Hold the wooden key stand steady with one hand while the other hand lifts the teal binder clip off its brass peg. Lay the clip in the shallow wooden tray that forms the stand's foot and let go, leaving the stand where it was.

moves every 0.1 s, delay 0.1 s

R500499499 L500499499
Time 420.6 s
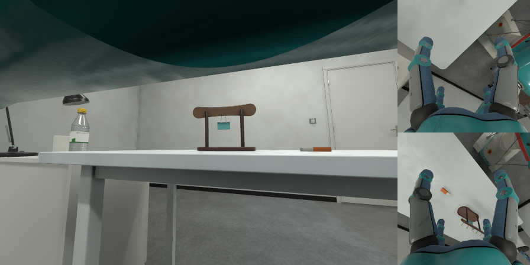C493 R567435309500600500404500527126t500427623i572500623m500572623r428500623e598416253 L457444327500600500596500473126t500573623i573500623m500427623r427500623e401425296

Li502500499r498500499
Li508500496r492500496
Li514500492r486500492
Li519500488r481500488
Li516500489r484500489
Li511500492r489500492
Li507500495r493500495
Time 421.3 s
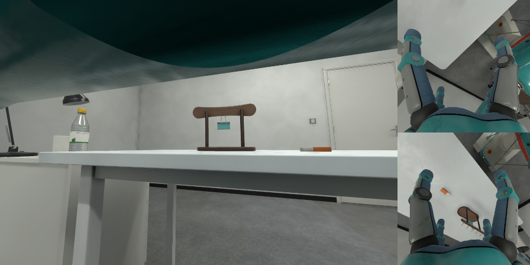C493 R567435309500600500404500527126t500427623i572500623m500572623r428500623e598416254 L457444327500600500596500473126t500573623i591500612m500427623r409500612e401425296

hold
Rt500501500i499500500m500499500r501500500 Lt500499500m500501500
R497499502501502500500t500509500i491500500m500491500r509500500 L504499503501500499500t500491500m500509500
R492501507503504499500t500512500i488500500m500488500r512500500 L512500508501500498500t500488500m500512500
R485505514506508499500t500511500i489500500m500489500r511500500 L522501516501500497500t500489500m500511500
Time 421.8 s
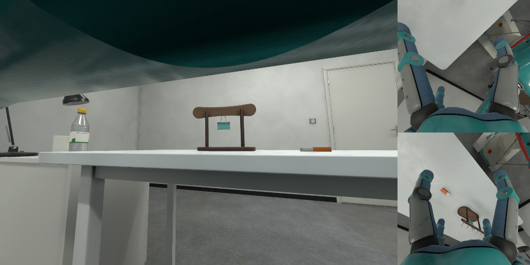C493 R566435310500600501404499529122t500432624i567500624m500567624r433500624e597416254 L458444328500600501596500473122t500568624i597500608m500432624r403500608e402425297

R479508520510511499500t500508499i490500499m500490499r510500499 L531502523502499496500t500491500m500511500
R475509525512514499500t500506500i490500500m500490500r510500500 L538503528503499495500t500493500m500511500
R472509527513516499500t500505500i489500500m500489500r511500500e485501512 L540502530503500494500m500511500
R471510529513516500500t500506500i488500500m500488500r512500500e484503514 L541502531503500494500t500495500m500511500
R471511529514515501500t500507500i489500500m500489500r511500500e484505515 L542502530503499494500t500494500m500511500
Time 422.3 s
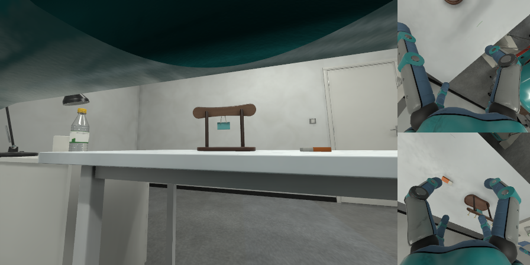C493 R554440323505598520414494551094t500444623i551500623m500551623r449500623e589417259 L477446342509599504596492474093t500555624i597500608m500449623r403500608e419424305

R471511529514515502500t500508500i489500500m500489500r511500500e484506515 L541503530503499494500t500493500m500510500
R472512529514515503500t500508500i495500500m500495500r505500500e485508517 L541503530503499494500t500492500m500505500
R476514528514514503500t500508500i495500500m500495500r505500500e489510517 L541505530503499494500t500492500m500504500
R482517525513513503500t500508500i496500500m500496500r504500500e493511516 L541507529503499494500t500492500
R489519522512512504500t500501500i493500499m500493499r507500499 L540510528503498493500t500502499m500504499
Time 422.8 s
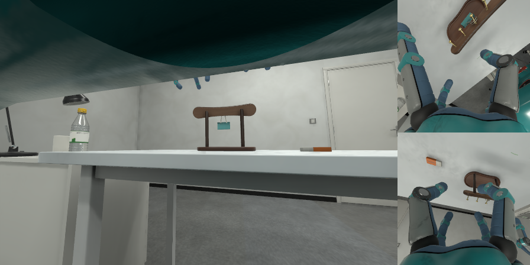C493 R539448340509590542431475568071t500456623i540500623m500540623r460500623e582421268 L501449360520598509595483475072t500544624i597500608m500459624r403500608e443428312

R496522518511511504500t500511498i480500495m500480495r520500495 L538513527504497492500t500495499i498500502m500513498r502500502
R501521514508508503500t500503499i496500499m500496499r504500499 L531514522503497493500t500499500i499500500m500501500r501500500
R502517511505504502500t500513498i488500497m500488497r512500497 L522514515502497495500t500491499i499500501m500507499r501500501
R502512507t500499501i510500502m500510502r490500502 L513511508502497496500t500498500i501500499m500494501r499500499
R501507504 L507506504
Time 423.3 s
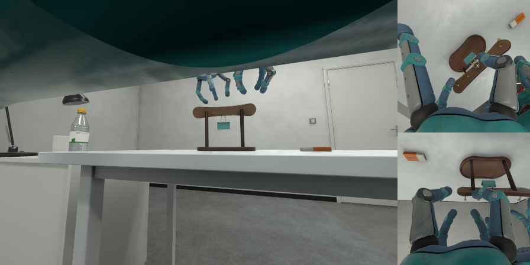C493 R538459349512583554444461573048t500466622i528500621m500528621r472500621e584425271 L517457372530594515594473479059t500539623i594500610m500466623r406500610e455436315

R500503502 L503502502
L502500500500500499500
R500499500
L499499499
hold
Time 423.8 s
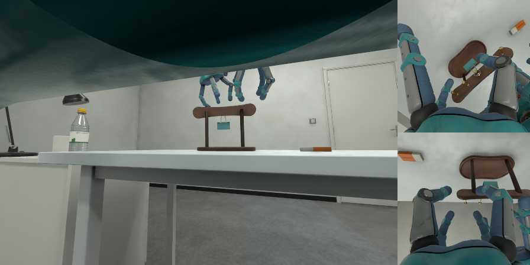C493 R538461350512583554443461573061t500463623i537500623m500537623r463500623e584425272 L519459373532594515594472479065t500539623i595500610m500461623r405500610e455436316

R500499499
hold
hold
hold
hold
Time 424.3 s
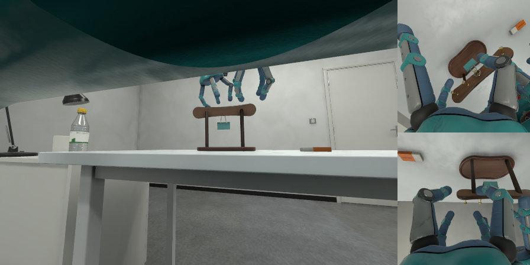C493 R538461350512583554443461573061t500463623i537500623m500537623r463500623e584425272 L519459373532594515594472479065t500539623i595500610m500461623r405500610e455436316

R500498499 L500497499
R500497498 L500496498
hold
hold
R500498499
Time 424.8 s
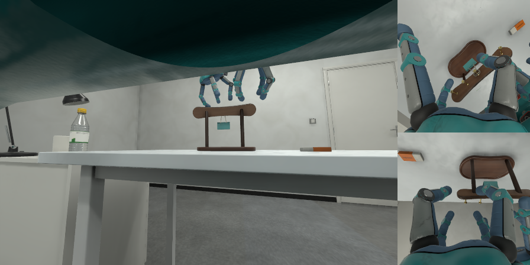C493 R538460350512583554443461573061t500463623i537500623m500537623r463500623e584425271 L519458372532594515594472479065t500539623i595500610m500461623r405500610e455436316

hold
R500499500t500505500i495500500m500495500r505500500
R500503503500501500500
R500509507t500505500
R501512509t500504500i495500500m500495500r505500500
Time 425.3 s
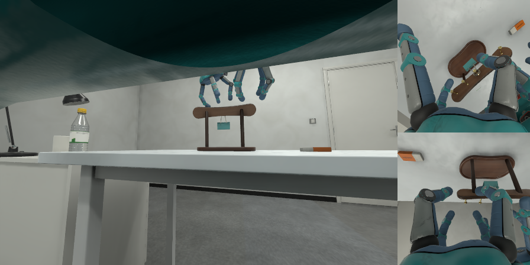C493 R539462351512584554444461573054t500467623i534500623m500534623r466500623e583426273 L519458372532594515594472479065t500539623i595500610m500461623r405500610e455436316

R501512509t500504499i495500499m500495499r505500499
R501511509501500500500t500511497i486500496m500486496r514500496
R501510508t500503499i496500499m500496499r504500499e497504505
R501507505t500507498i490500497m500490497r510500497
R500503503t500495501i506500502m500506502r494500502
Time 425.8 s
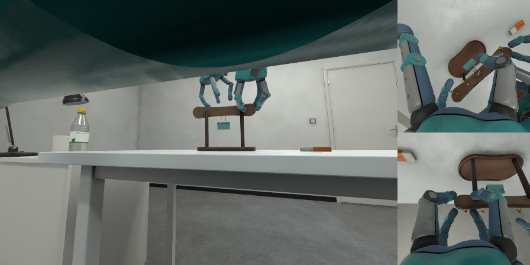C493 R539469356512583554444461573036t500475622i524500621m500524621r476500621e583429275 L519458373532594515594472479065t500539623i595500610m500461623r405500610e455436316

R500501501
R500500500t500494502
hold
Rt500499501
hold
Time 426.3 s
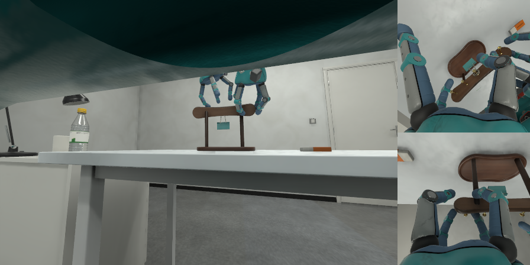C493 R539470357512583554444461573046t500470623i529500623m500529623r471500623e583430276 L519458373532594515594472479065t500539623i595500610m500461623r405500610e455436316

hold
Rt500505500i496500501m500496501r504500501
hold
Rt500506500i496500500m500496500r504500500
Rt500505500i500500499m500494500r506500500
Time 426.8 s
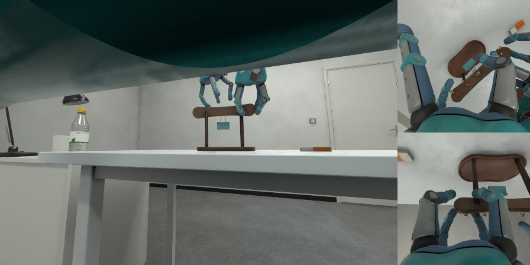C493 R539470357512583554444461573040t500474623i527500624m500527624r473500624e583430276 L519458372532594515594472479065t500539623i595500610m500461623r405500610e455436316

Rt500505500i501500500m500494500r506500500
Rt500505500i502500500
Rt500505500m500494500r506500500
Rt500505500m500494500r506500500
Rt500505500m500494500r506500500
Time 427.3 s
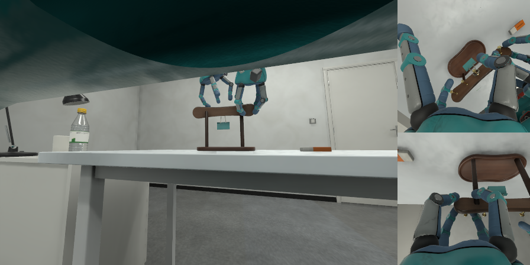C493 R539470357512583554444461573025t500481623i528500623m500520624r480500624e583430276 L519458373532594515594472479065t500539623i595500610m500461623r405500610e455436316

Rt500505500m500494500r506500500
Rt500505500m500494500r506500500
Rm500498499
Rt500511494i484500494m500483491r517500491
Rt500520486i470500484m500470478r529500478
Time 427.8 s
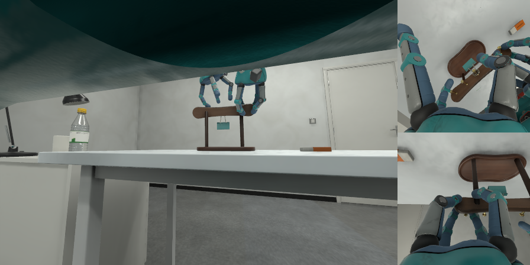C493 R539470357512583554444461573016t500486624i528500623m500516624r485500625e583430276 L519458372532594515594472479065t500539623i595500610m500461623r405500610e455436316

Rt500526480i463500477m500463469r536500469
Rt500520486i483500490m500473480r526500480
Rt500519487i486500493m500474481r526500481
Rt500521486i483500491m500471478r529500478
Rt500523483i480500488m500468474r531500474
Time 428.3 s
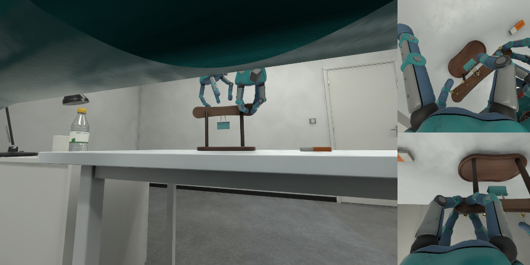C493 R539470357512583554444461573011t500488622i514500618m500512622r488500622e583430276 L519458373532594515594472479065t500539623i595500610m500461623r405500610e455436316

Rt500525482i479500486m500467472r533500472 L500500499
R500498497502501500500 L502506500499501501500
R499499496503501499500t500524483 L505512500497501503500
R499498496503500499500 L509518497495502504500
R499498495503500500500 L509522494494503505500
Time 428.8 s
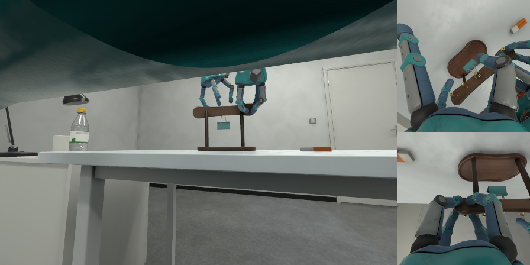C493 R539470356513582556444460572011t500488622i514500618m500512622r488500622e583429275 L521462373529595512594474479065t500539623i595500610m500461623r405500610e460439316

R499498495503500500500 L507519493494503504500
R499498496503500499500 L505513492495502503500
R499498497 L502507494497501503500
R500498498501500500500 L501504495
hold
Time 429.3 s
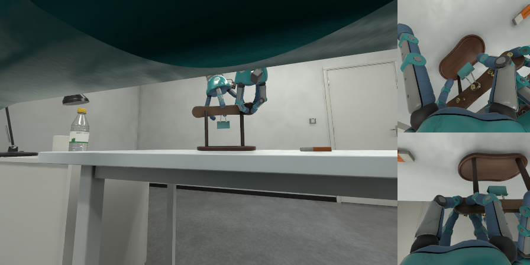C493 R539470355514579559444457571011t500488622i514500618m500512622r488500622e584427274 L523471369523597502595478477065t500539623i595500610m500461623r405500610e465443317

hold
L500498499
hold
hold
R499498498501499500500 L499506495497501503500
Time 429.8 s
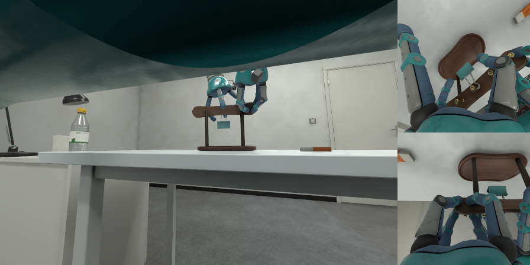C493 R539470355514579560444457570011t500488622i514500618m500512622r488500622e584428274 L523471369523597503595478477065t500539623i595500610m500461623r405500610e464443317

L498514492493503505500
R500498498502499500500 L499517491493503506500
Ri479499486m499467473r532499473 L501515492494502505500
R500498498i479499486m499467473r532499473 L502510493496501503500
Ri479499486m499467473r532499473 L502506496498501502500
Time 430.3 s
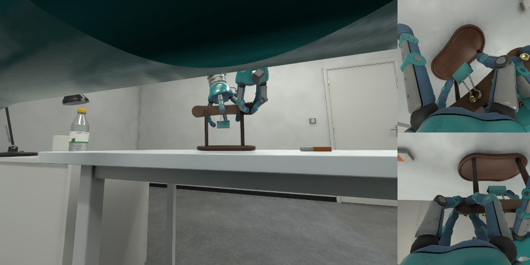C493 R539470354513578561442456569011t500488622i514500618m500512622r488500622e585427273 L523479365515599492596483476065t500539623i595500610m500461623r405500610e470448317

R499498499i479499486m499467473r532499473 L500502498
Ri479499486m498467473r532499473 L501500498
Ri479499486m498467473r532499473
Ri479498486m498467473r532499473
Ri479498486m498467473r532499473
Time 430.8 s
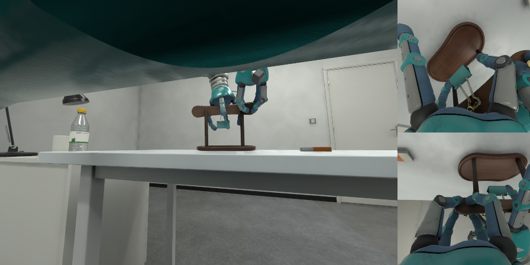C493 R539470354513578561443456569011t500488622i514500618m500512622r488500622e585427273 L524481364514599490596484475065t500539623i595500610m500461623r405500610e471449317

Ri479498486m498467473r532499473
Rt499524483i479498486m498467473r532498473
Rt499524483i479498486m498467473r532498473
Rt499524483i479498486m498467473r532498473 Lt500496500m500505500
Rt499524483i479498486m498467473r532498473 L498497499499500500500t500488500m500512500
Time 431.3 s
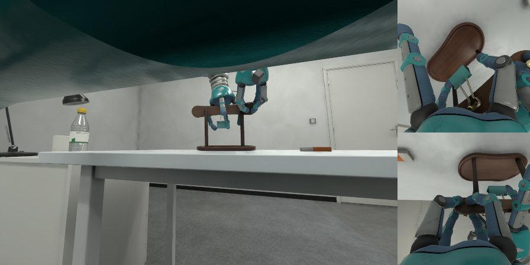C493 R539470354513578561443456569011t500488622i514500618m500512622r488500622e585427273 L524481364514599490596484475065t500539623i595500610m500461623r405500610e471449317

Rt499524483i479498486m498467473r532498473 L497496500m500512500
Rt499524483i479498486m498467473r532498473 Lt500488500m500513499
Rt499524483i479498486m498467473r532498473 Lt500497500m500505499
Rt499524483i479498486m498467473r532498473 Lt500489496i499500500m500517493r501500500
Rt499524483i479498486m498467473r532498473 Lt500495500i501500499m500501500r499500499
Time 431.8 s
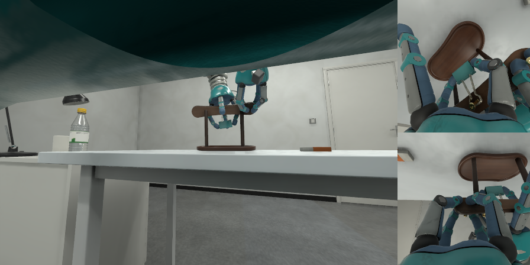C493 R539470354513578561443456569011t500488622i514500618m500512622r488500622e585427273 L523480365514599490596484476038t500526623i595500610m500474623r405500610e472450317

Rt499524483i479498486m498467473r532498473 L501499498t500490496i500500499m500514495
Rt499524483i479498486m498467473r533498473 Lt500481491i499500500m500526487r501500500
Rt499524483i479498486m497467473r533498473 L500499499t500476485i497500503m500536476r503500503
Rt499524483i479498486m497467473r533498473 Lt500478487i496500503m500533478r505500504
Rt499524483i479498486m497467473r533498472 Lt500479488i496500503m500532479r505500503
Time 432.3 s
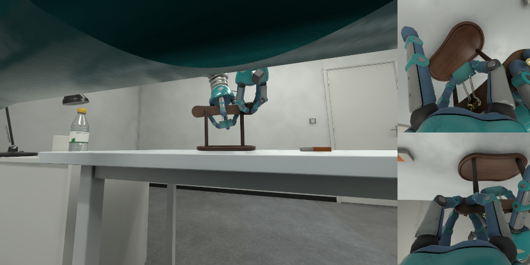C493 R539470354513578561443456569011t500488622i514500618m500512622r488500622e585427273 L523480364514599490596484475029t500520621i590500614m500478622r410500614e471449317

Rt499524483i479498486m497467473r533498472 Lt500484492i496500503m500529483r504500503
Rt499524483i479498486m497467473r533498472 Lt500490497i495500503m500521490r505500503
Rt499524483i479498486m497467473r533498472 Lt500494499i497500502m500515494r506500504
Rt499524483i479498486m497467473r533498472 Lr504500502
Rt499524483i479498486m497467473r533498472 Li497500501r503500502
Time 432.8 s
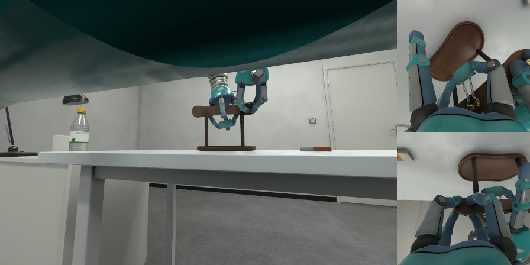C493 R539470354513578561443456569011t500488622i514500618m500512622r488500622e585427273 L523480365514599490596484475029t500521622i584500618m500478622r417500618e471449317

Rt499524483i479498486m497467473r533498472 Li498500501r502500501
Rt499524483i479498486m497468473r533498472 Lt500493497i498500501m500513495r503500501
Rt499524483i479498486m497468473r533498472 Li507500495r493500495
Rt499524483i479498486m497468473r533498472 Li511500492r489500493
Rt499524483i479498486m497468473r533498472 Li511500492r487500491
Rt499524483i479498486m497468473r533498472 Li511500491r490500492
